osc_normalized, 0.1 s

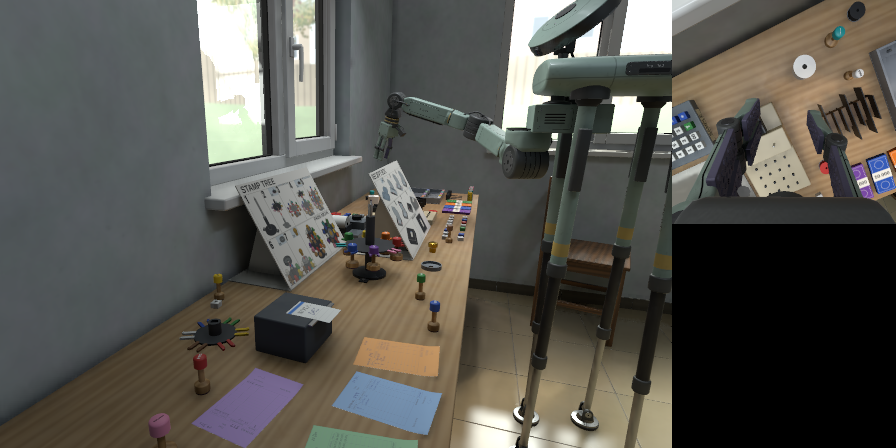R 779 -403 264, 24 -12 -96, -44 -90 0, 50. Base. Camera 366 1457 436, 31 -92 -25, -95 -32 0

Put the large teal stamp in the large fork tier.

[0.000, 0.000, 0.000, 0.000, 0.000, 0.000, 0.17, 0.060, -0.110, -0.003]
